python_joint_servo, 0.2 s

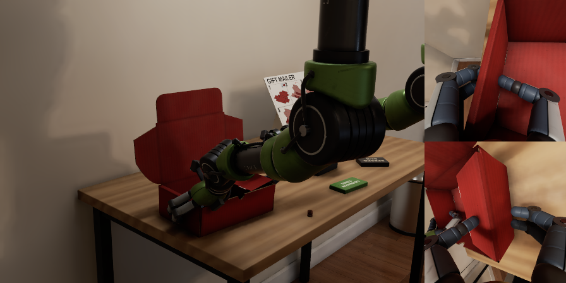R joints 10 -6 80 76 -74 64, 478 -114 62, 34 45 -82, -16 -84 -52, 49, tips 0 -34 130, 12 32 131, -12 32 130. L joints -17 -9 81 26 -33 70, 511 122 22, 68 25 -69, 3 -95 -31, 3, tips 0 11 124, 12 -10 130, -12 -7 131. Torso joints 777. Base. Camera -264 811 501, 67 -69 -27, -72 -70 1
right.servo_j([0.171, -0.105, 1.388, 1.334, -1.288, 1.125])
right.gripper.move(0.049)
right.move_thumb(0.000, -0.034, 0.130)
right.move_index(0.012, 0.032, 0.131)
right.move_middle(-0.012, 0.032, 0.130)
left.servo_j([-0.304, -0.159, 1.407, 0.461, -0.575, 1.218])
left.gripper.move(0.003)
left.move_thumb(0.000, 0.011, 0.124)
left.move_index(0.012, -0.010, 0.130)
left.move_middle(-0.012, -0.007, 0.131)
torso.move(0.777)
base.move(0.000, 0.000, 0.000)

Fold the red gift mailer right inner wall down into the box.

right.servo_j([0.153, -0.117, 1.401, 1.284, -1.243, 1.092])
left.servo_j([-0.315, -0.159, 1.387, 0.442, -0.539, 1.229])
left.gripper.move(0.000)
left.move_thumb(0.000, -0.002, 0.116)
left.move_index(0.012, 0.007, 0.119)
left.move_middle(-0.012, 0.007, 0.121)
